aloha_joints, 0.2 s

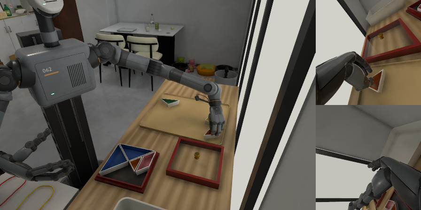R joints 8 35 11 101 -76 59 -125, 551 -195 373, 4 98 17, 92 3 -39, 96, tips 17 -13 122, 29 106 123, 6 107 125, -18 107 121. L joints 27 61 -19 60 94 -60 -52, 598 517 55, 0 -2 -100, -83 56 -1, 14, tips 17 -32 123, 25 -62 124, 6 -62 124, -13 -41 66. Torso joints 669. Base. Camera 1044 -256 766, -64 56 -54, 67 74 -2
[0.472, 1.057, -0.335, 1.050, 1.642, -1.056, -0.912, 0.15, 0.017, -0.032, 0.123, 0.025, -0.062, 0.124, 0.006, -0.062, 0.124, -0.013, -0.041, 0.066, 0.133, 0.607, 0.185, 1.770, -1.327, 1.035, -2.185, 1.00, 0.017, -0.013, 0.122, 0.029, 0.106, 0.123, 0.006, 0.107, 0.125, -0.018, 0.107, 0.121, 0.669, 0.000, 0.000, 0.000]

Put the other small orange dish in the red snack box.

[0.474, 1.032, -0.340, 1.019, 1.634, -1.040, -0.933, 0.10, 0.017, -0.033, 0.123, 0.025, -0.059, 0.124, 0.006, -0.059, 0.124, -0.013, -0.041, 0.066, 0.132, 0.607, 0.185, 1.771, -1.326, 1.035, -2.185, 1.00, 0.017, -0.013, 0.122, 0.029, 0.106, 0.124, 0.006, 0.107, 0.125, -0.018, 0.107, 0.121, 0.669, 0.000, 0.000, 0.000]
